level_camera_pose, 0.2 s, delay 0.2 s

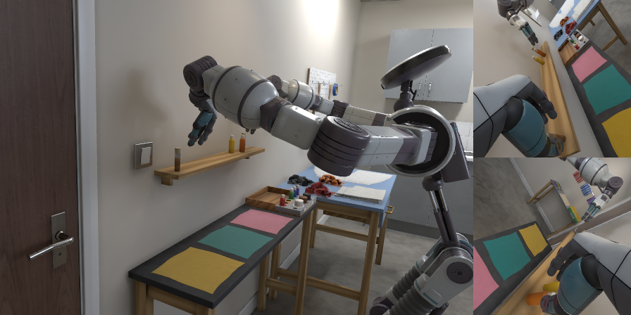R 87 191 1710, -36 93 7, -19 0 -98, 39, tips 21 29 153, 30 87 154, 6 88 154. L -125 180 1191, -35 93 11, -30 0 -95, 38, tips 21 -28 154, 30 -87 155, 6 -87 155. Base. Camera 1437, 1 19 98, 100 -6 0
R522548678464593507481500402039t500500500i500500500m500500500 L469545548465593511470500405038t500500500i500500500m500500500 B500500500

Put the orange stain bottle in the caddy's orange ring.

R515549678463593505484500401039
